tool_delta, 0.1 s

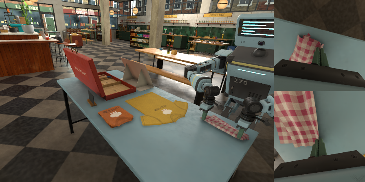R 492 565 832, -1 100 -1, -76 -1 -65, 2. L 630 564 658, 1 100 -1, -76 0 -65, 2. Base. Camera 588, 2 41 91, 100 -4 0

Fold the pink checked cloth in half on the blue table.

R499508502500500501520 L500508503500500500520
